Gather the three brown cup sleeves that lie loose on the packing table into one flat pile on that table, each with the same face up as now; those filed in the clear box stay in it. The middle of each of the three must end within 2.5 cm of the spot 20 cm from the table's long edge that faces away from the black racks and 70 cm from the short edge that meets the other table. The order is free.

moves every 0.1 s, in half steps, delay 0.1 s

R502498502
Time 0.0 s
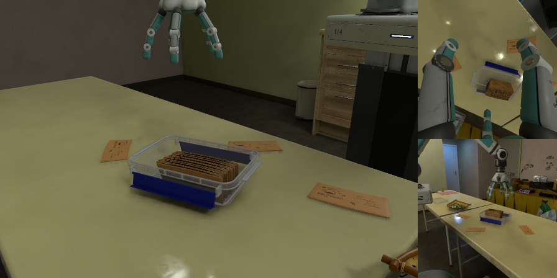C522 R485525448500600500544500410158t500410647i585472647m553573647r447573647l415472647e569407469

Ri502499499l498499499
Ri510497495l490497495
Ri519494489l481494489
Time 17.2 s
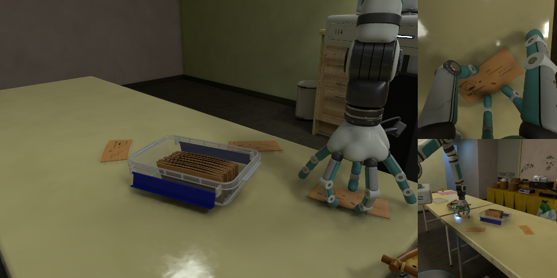C522 R566585384500600500450500413061t500462646i599468640m522532646r478532646l403468641e584427419

R496464506500502500500
R488448512l503501502
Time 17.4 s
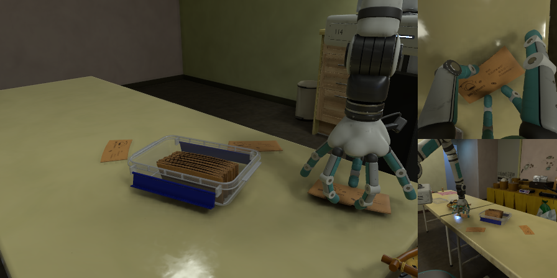C522 R566580385500600500450500414060t500462646i596468642m521531646r479532646l407470643e585424421

R477436523500504500500
R461434541500506500500i498501501l503501501
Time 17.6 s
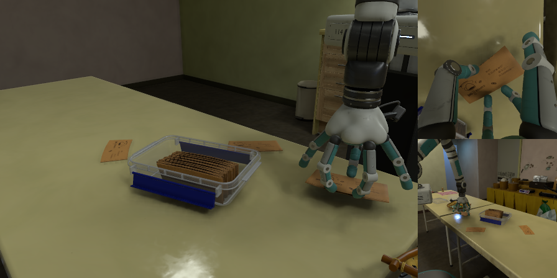C522 R564576386500600500449500414060t500462646i595469643m521531646r479532646l408470644e585422423

R444438558500506500500l501500500
R434450568500506500500
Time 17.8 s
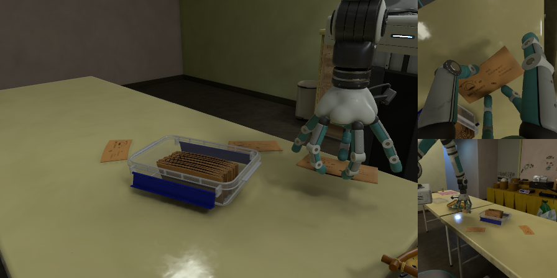C522 R557567393500600500447500415060t500462646i593469643m521531646r479532646l410471645e584414433

R430464574500506500500i498501501l501500500
R426474576500506500500
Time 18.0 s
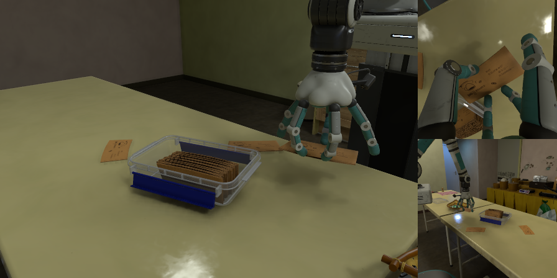C522 R552564399500600499445499416060t500462646i593470644m521531646r479532646l409470645e583412437

R424482578502506500500
R424488578502506500500
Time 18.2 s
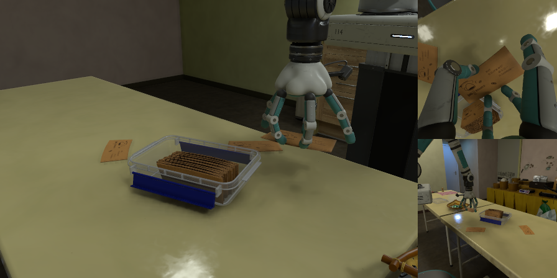C522 R541561410500600500443500418060t500462646i592470644m521531646r479532646l411471645e578410445

R424492578500506502500
R424496578500506502500
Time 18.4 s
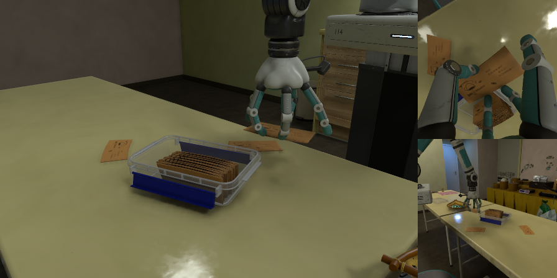C522 R535560416501600499441500419060t500462646i592470644m521531646r479532646l411471645e576410448

R424498578502506502500
R424498580502506500500
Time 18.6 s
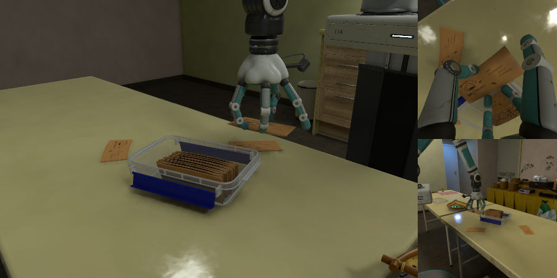C522 R526560424500600499439500420060t500462646i592470644m521531646r479532646l411471645e572410452

R424498578500506500500
R424500578500506502500
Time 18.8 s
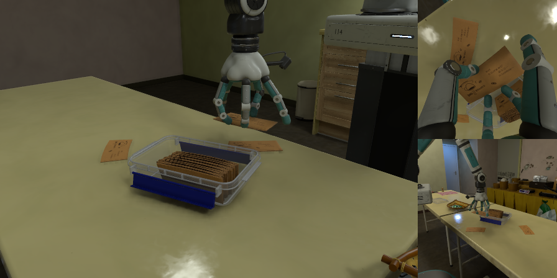C522 R518560433501600499438500422060t500462646i592470644m521531646r479532646l411471645e568411456

R424500578502508502500
R424500578502508500500
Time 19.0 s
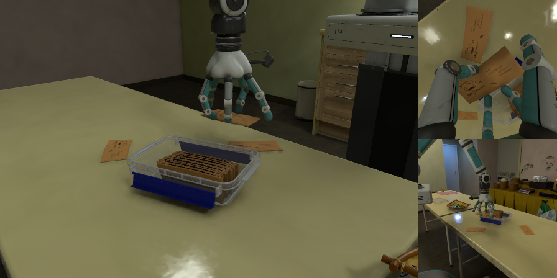C522 R507560444500600499435500424060t500462646i592470644m521531646r479532646l411471645e562414463

R424500578502506500500
R424502578500506502500
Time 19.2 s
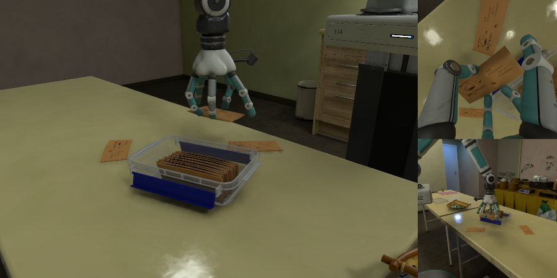C522 R498560452501600500433500426060t500462646i592470644m521531646r479532646l411471645e558416467

R424506578500506502500
R426514578502506502500
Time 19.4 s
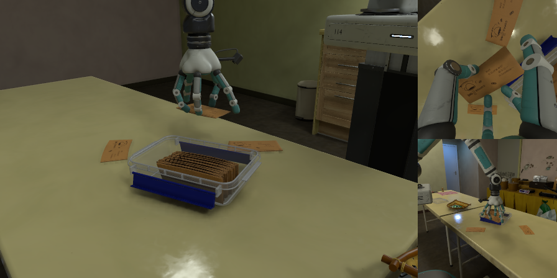C522 R492561459500600499432500427060t500462646i592470644m521531646r479532646l411471645e556418469

R428520576502506500500
R428530574500506500500
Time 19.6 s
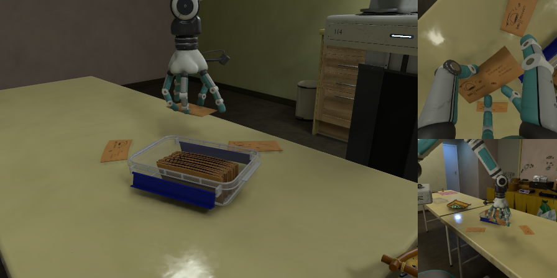C522 R481563469501600500430500429060t500462646i592470644m521531646r479532646l411471645e549424475

R432538570500506502500
R442550560500506502500
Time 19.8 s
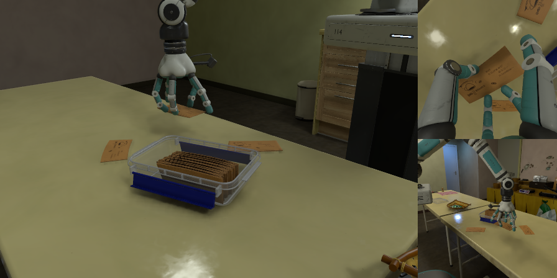C522 R475567475501600499429500430060t500462646i592470644m521531646r479532646l411471645e546428477

R455558547502506502500
R471560531502504502500
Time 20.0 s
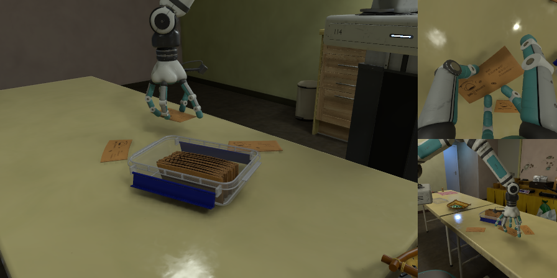C522 R469573482501600499427500432060t500462646i592470644m521531646r479532646l411471645e541435481

R484554516500504502500
R494540506
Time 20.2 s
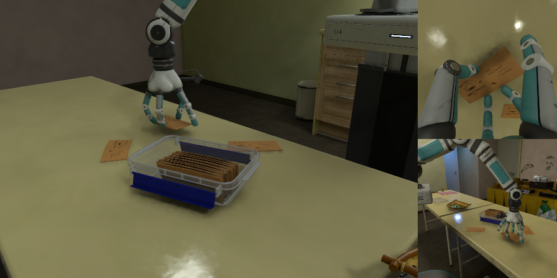C522 R466579485501600500426500433060t500462646i592470644m521531646r479532646l411471645e537441483

R500524502
R502510502t500505499i499500500m498496499r502496499
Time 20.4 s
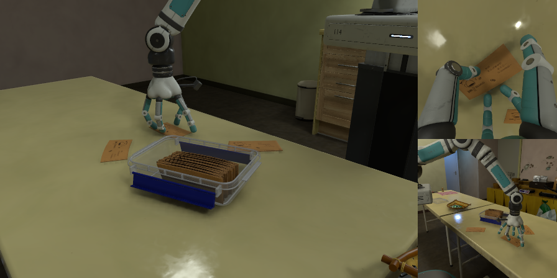C522 R466584485500600500426500433052t500467645i592470644m520528645r480528645l411471645e535446483

R502502500
Rt500498502i521493485m501501502r499500502l476493484
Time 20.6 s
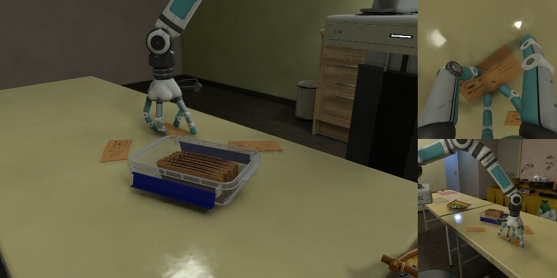C522 R466585485500600500426500433048t500469644i591470644m519526645r481526645l411471645e535447484

Rt500495502m502503502r498503502
Rt500499501i517495488m500500501r500500501l482494488
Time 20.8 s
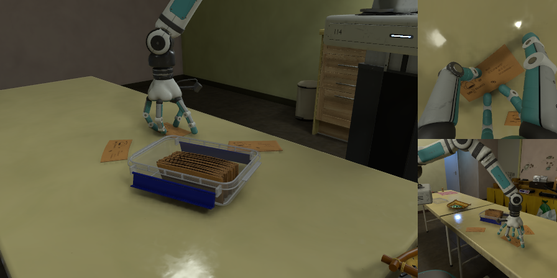C522 R466584485500600500426500433048t500468645i600467639m519527646r481526645l400468639e535447483

R502496500t500502499i505499496m499498499r501499499l495498496
R502484500500502500500t500498500i501500499m502502500r498503500l499500499
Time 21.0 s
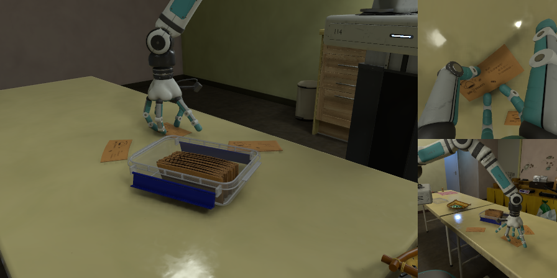C522 R466584485500600500426500433050t500467646i611464631m520527646r481526646l389464631e535446483

R500468498500504500500t500488501i501499499m507509501r493510501l499500499
R498450496500510500500t500484501i502499498m509513501r490513501l498499498
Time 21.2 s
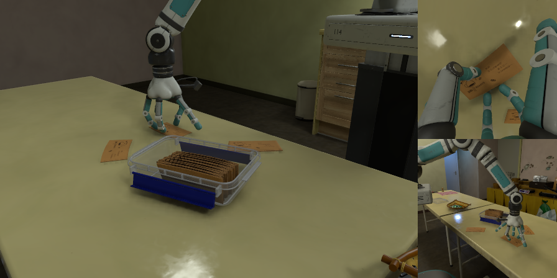C522 R466582485500600500425500434051t500466646i611464631m520527646r480527646l389464631e535446483

R492434488500516500500t500487501l498499498
R479422473500520500500
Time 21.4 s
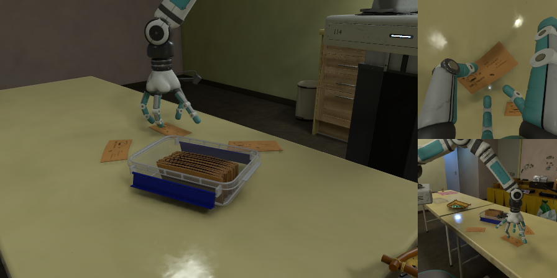C522 R465576484500600500422500438072t500455646i612464630m526535647r474535647l388464630e537442483

R465422459500524500500m502503500r498503500
R452438443500526500500
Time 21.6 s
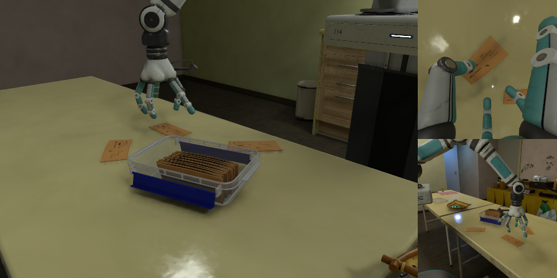C522 R461566479500600500416500447080t500451647i612463629m528539647r471539647l387463629e539437480

R440460430500526500500
R434482424500524500500
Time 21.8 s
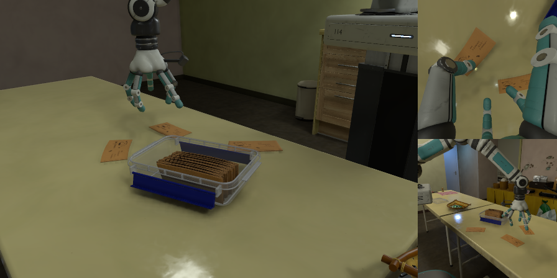C522 R454561472500600500411500455081t500451647i612463629m528539647r471539647l387463629e538440477

R434500424500524500500
R436518426500526500500
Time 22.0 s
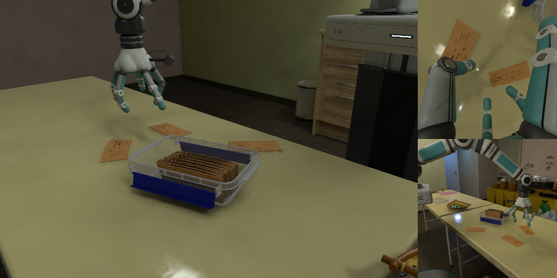C522 R448560465500600500408500462081t500451647i612463629m528539647r471539647l387463629e536444475

R442536432498526502500
R456554447498524502500
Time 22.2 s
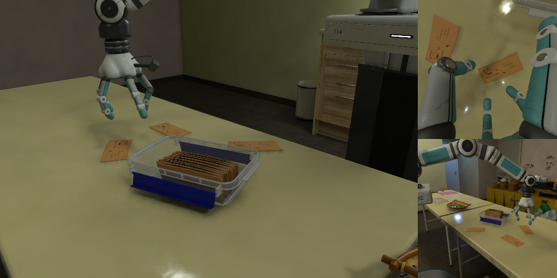C522 R441563457501600500404501471081t500451647i612463629m528539647r471539647l387463629e533453471

R469562463500520502500
R483560481500516502500
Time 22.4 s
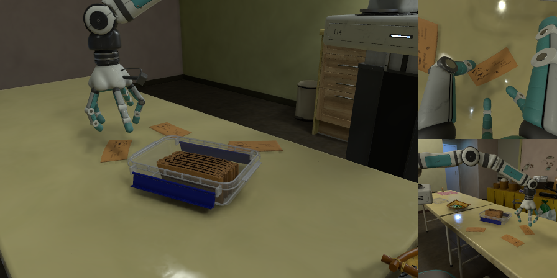C522 R437570452501600500402501480081t500451647i612463629m528539647r471539647l387463629e530466468

R492550492500512502500
R498534498
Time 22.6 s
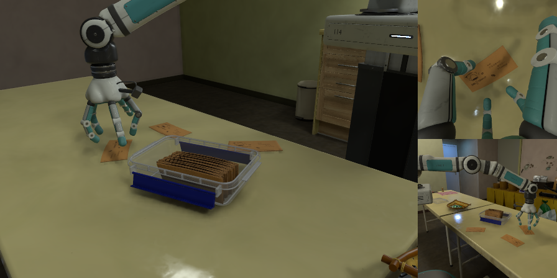C522 R435577450500600500401501486081t500451647i612463629m528539647r471539647l387463629e529476466

R502522500498502502500
hold
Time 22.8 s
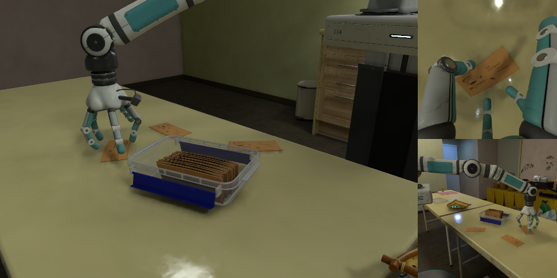C522 R435580450500600500401500487081t500451647i612463629m528539647r471539647l387463629e529481466

hold
hold
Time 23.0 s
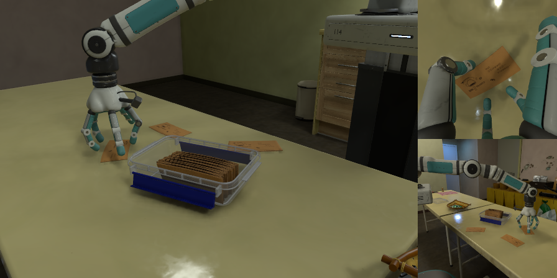C522 R435581450500600500401500488081t500451647i612463629m528539647r471539647l387463629e529482466

R502498500
hold
hold
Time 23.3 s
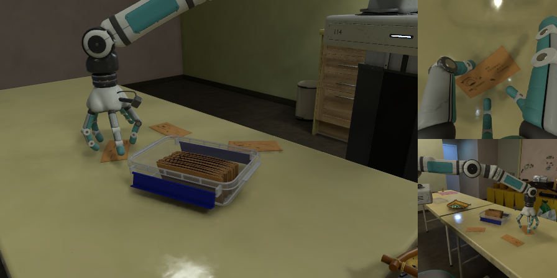C522 R434581450500600500401500488081t500451647i612463629m528539647r471539647l387463629e529482466

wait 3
R504498500
hold
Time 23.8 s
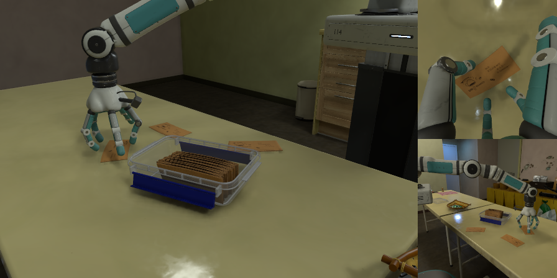C522 R434581450500600500401500488081t500451647i612463629m528539647r471539647l387463629e529482466

hold
R502506502
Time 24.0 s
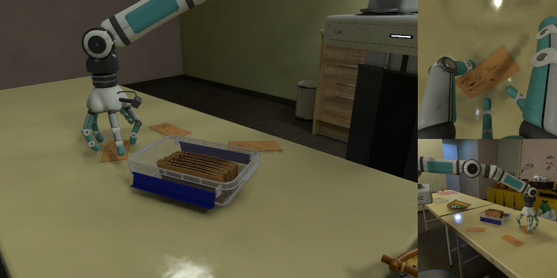C522 R435581450500600500401500488081t500451647i612463629m528539647r471539647l387463629e529481466

R502516504
R502518504
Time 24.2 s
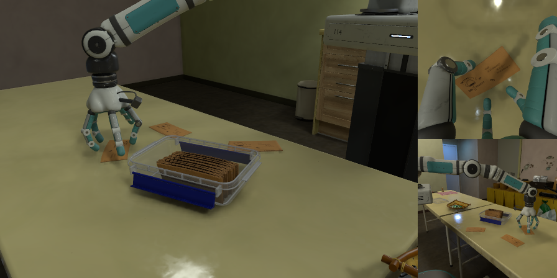C522 R435582450500600500401500488081t500451647i612463629m528539647r471539647l387463629e529482466

R502514502
hold
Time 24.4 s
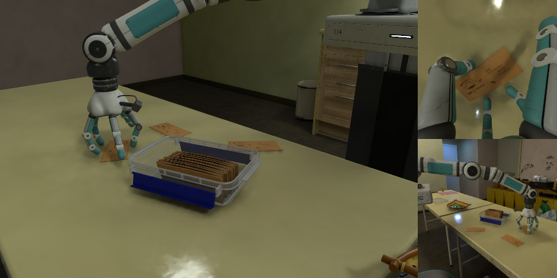C522 R434584450500600500401500488081t500451647i612463629m528539647r471539647l387463629e529485466

hold
hold
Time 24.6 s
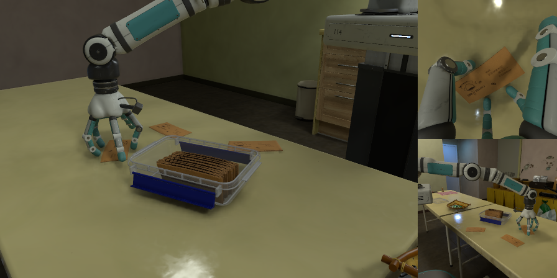C522 R435585450500600500401500488081t500451647i612463629m528539647r471539646l387463629e529486466

hold
R502500500t500504500m498497500r502497500
Rt500507500m496494500r504495500
Rt500511500m494492500r506492500
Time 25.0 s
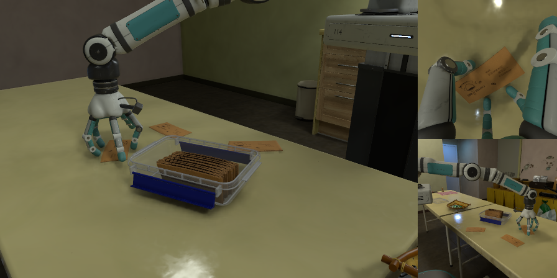C522 R434585450500600500401500488081t500452647i612463629m528539647r471539647l387463629e529486466

Rt500512500m493491500r507491500
Rt500511500m494491500r507491500
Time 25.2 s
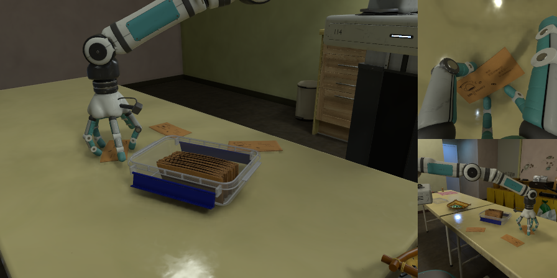C522 R434585450500600500401500488068t500458647i612463629m525534647r475534647l387463629e529486466

Rt500504498i499500501m498497499r502497499l501500501
Rt500505498i495502505m497495498r503496498l506502505
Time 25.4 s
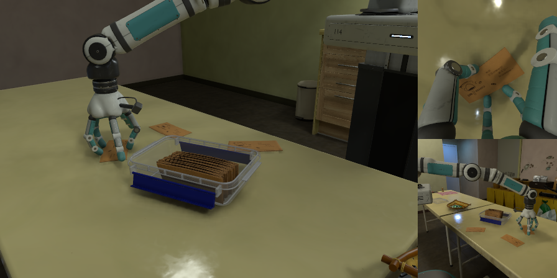C522 R434585450499600500401499488062t500463647i612463629m523532647r477533647l387463629e529486466

Rt500506497i494502505m497495497r503495497
Ri494502505l506502505
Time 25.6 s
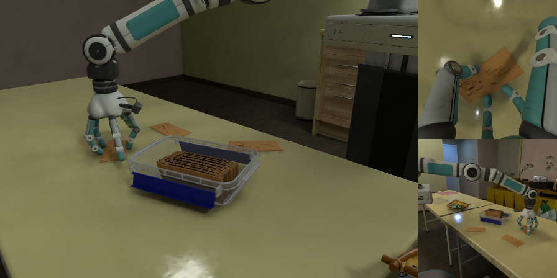C522 R434585450499600500401499488062t500462647i612464630m523532647r477532647l388463630e529486466

Ri494502505l506502505
Ri494502505l506502505
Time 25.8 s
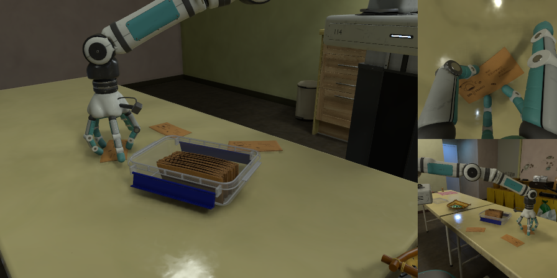C522 R434585450500600500401500488062t500463646i607465634m523532647r477533646l393465634e529486466

Ri494502505l506502504
Ri494502504l506502504
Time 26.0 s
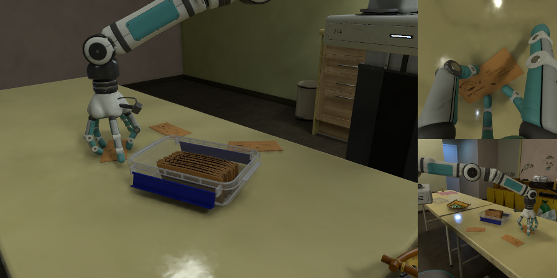C522 R434585450500600500401500488062t500463646i604466637m523532646r477533646l396466636e529486466

R504500502i497501502l506502504
R504494502l506502504
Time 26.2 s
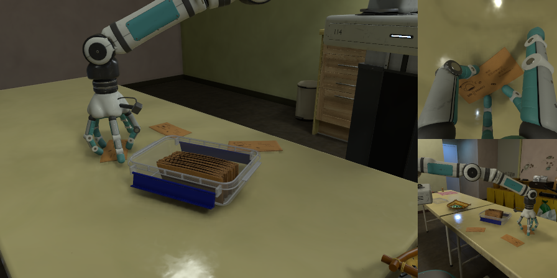C522 R434585450500600500401500488062t500463646i601467639m523532646r477533646l400467639e529487466

R504484502500498500500i497501502l507502504
R504470500
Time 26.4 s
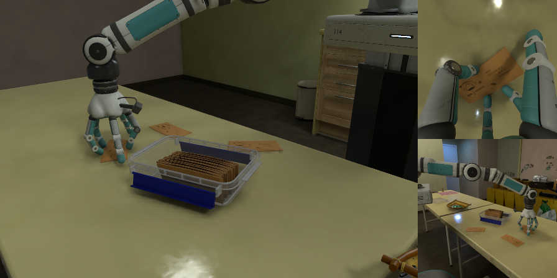C522 R435585450500600500401500488062t500462646i599468640m522532646r477533646l403468641e529486466

R506456504500494500500
R510440508500486500500l503501502
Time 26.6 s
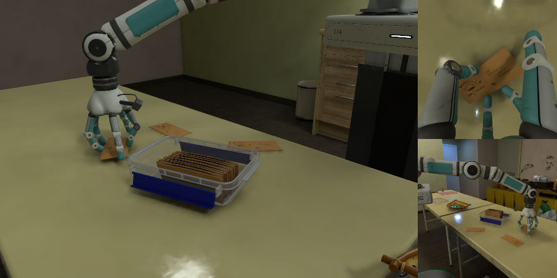C522 R435582450500600500401500487061t500462646i597468642m522532646r478533646l407469643e529482466

R519426521500482500500
R533418535500478500500
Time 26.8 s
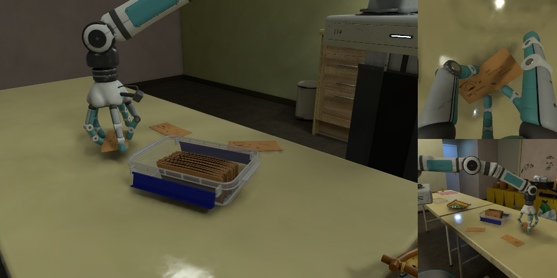C522 R435576451500600500402500482061t500462646i596469642m522532646r478533646l408470644e529475467

R546428551500476500500
R560448566500476500500l499500499
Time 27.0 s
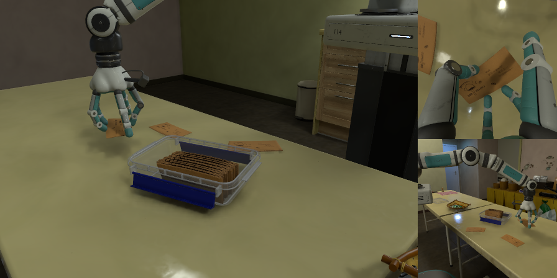C522 R439567454499600500404499474061t500462646i596469642m522532646r478533646l409470645e531461468

R568474574502474498500
R572492578502474498500
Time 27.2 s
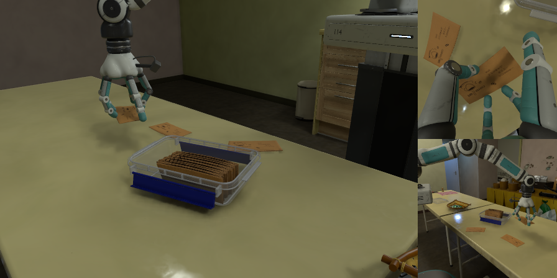C522 R445561461499600500406499465061t500462646i596469642m522532646r478533646l410470645e534449472

R570514576500476498500l502501500
R566534572500476498500
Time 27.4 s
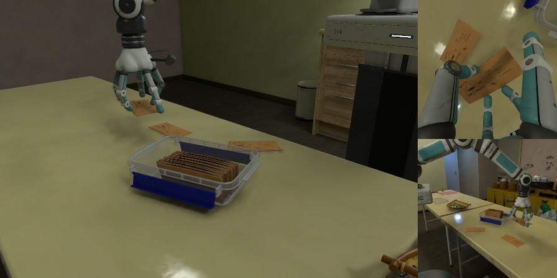C522 R453560470499600500411499455061t500462646i596469642m522532646r478533646l409470644e538441476

R554554560500476498500
R539566541500478500500
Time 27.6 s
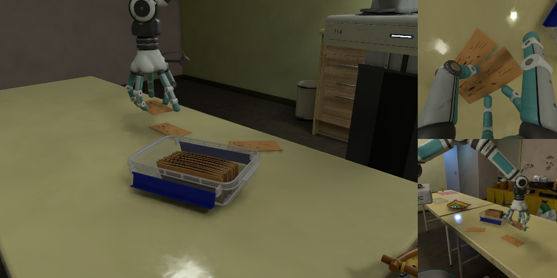C522 R460564478500600500415500447061t500462646i596469642m522532646r478533646l411471645e539437480

R525568525502480500500
R514560514502484500500
